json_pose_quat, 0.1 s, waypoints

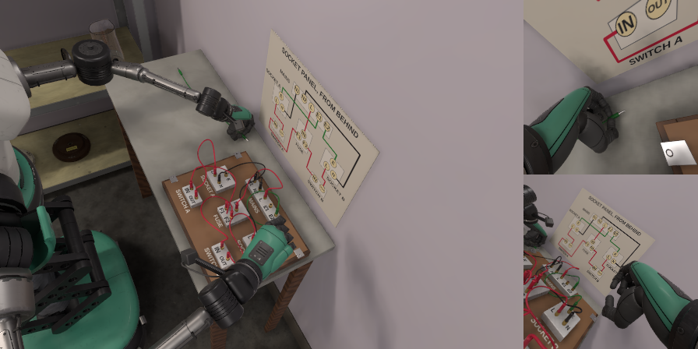R 568 -391 170, 53 24 -81, 74 34 58, 5, tips 17 32 106, 18 62 108, 6 44 75, -10 40 66, -21 39 59. L 713 25 -6, 3 -8 -100, -96 -26 -1, 0, tips 18 -37 105, 19 -55 107, 7 -43 70, -10 -40 62, -21 -40 56. Base. Camera 312 -644 900, 35 46 -82, 87 -48 10
{"right": {"position": [0.568, -0.391, 0.170], "rotation": [0.165, 0.514, 0.802, 0.257], "gripper": 0.005, "thumb": [0.017, 0.032, 0.106], "index": [0.018, 0.062, 0.108], "middle": [0.006, 0.044, 0.075], "ring": [-0.010, 0.040, 0.066], "little": [-0.021, 0.039, 0.059]}, "left": {"position": [0.713, 0.025, -0.006], "rotation": [0.021, 0.794, -0.606, 0.037], "gripper": 0.000, "thumb": [0.018, -0.037, 0.105], "index": [0.019, -0.055, 0.107], "middle": [0.007, -0.043, 0.070], "ring": [-0.010, -0.040, 0.062], "little": [-0.021, -0.040, 0.056]}, "base": [0.000, 0.000, 0.000]}

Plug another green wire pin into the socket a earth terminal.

{"right": {"position": [0.568, -0.391, 0.169], "rotation": [0.162, 0.513, 0.803, 0.255], "middle": [0.006, 0.043, 0.074], "little": [-0.022, 0.039, 0.059]}, "left": {"position": [0.711, 0.022, 0.010], "thumb": [0.019, -0.040, 0.104], "index": [0.020, -0.050, 0.105], "middle": [0.007, -0.043, 0.065], "ring": [-0.010, -0.041, 0.058], "little": [-0.021, -0.040, 0.053]}, "base": [0.000, 0.000, 0.001]}
